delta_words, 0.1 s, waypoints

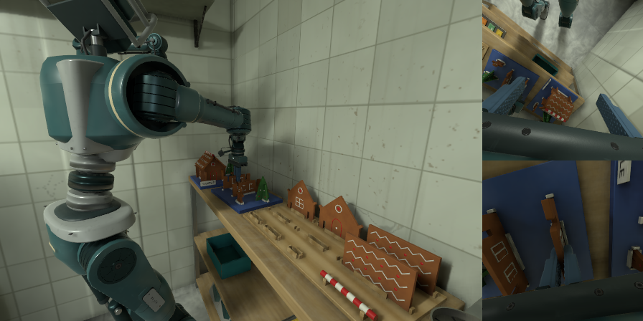R -20 322 1033, -3 100 -1, -51 -1 86, 7. L -332 -62 942, 0 100 0, -79 0 62, 110. Base. Camera 385, 0 22 98, 100 0 0

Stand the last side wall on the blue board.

R left 1 down 6 near 2 tipaway 1 tipright 1 close 7 L right 0 B500500500
